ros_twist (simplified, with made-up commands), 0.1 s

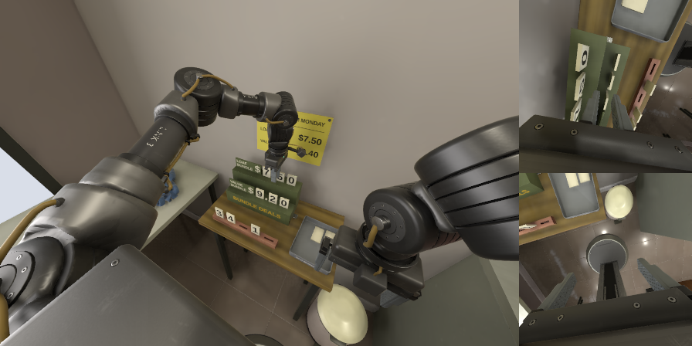R 313 -49 312, 0 0 -100, 0 -100 0, 110. L 614 247 215, 0 0 -100, -100 -4 0, 22. Base. Camera 123 42 684, 66 38 -65, 50 -87 0

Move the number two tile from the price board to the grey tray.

right_twist: {linear: {x: 0.000, y: 0.000, z: 0.000}, angular: {x: 0.00, y: 0.00, z: 0.00}}
right_gripper: {position: 0.110}
left_twist: {linear: {x: -0.042, y: -0.003, z: -0.138}, angular: {x: 0.00, y: 0.00, z: 0.00}}
left_gripper: {position: 0.022}
cmd_vel: {linear: {x: 0.000, y: 0.000}, angular: {z: 0.00}}
